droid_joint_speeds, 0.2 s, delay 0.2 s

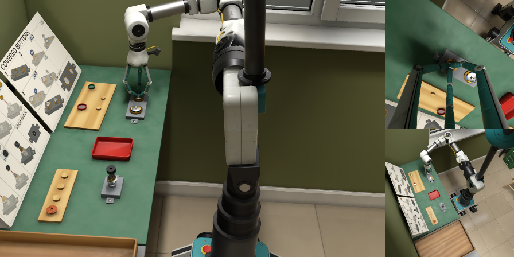R joints 46 94 -49 111 -90 80 107, 392 -453 38, 1 0 -100, -1 100 0, 3, tips 0 -6 199, 8 4 199, -8 4 199. Torso joints 267. Base. Camera 153 1111 1120, 1 -78 -62, -100 -5 4

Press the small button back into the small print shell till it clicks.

[0.00, 0.00, 0.00, 0.01, 0.00, 0.00, 0.01, 1.00, 0.000, 0.000, 0.000, 0.000, 0.000, 0.000, 0.000, 0.000, 0.000, 0.001, 0.000, 0.000, 0.00]
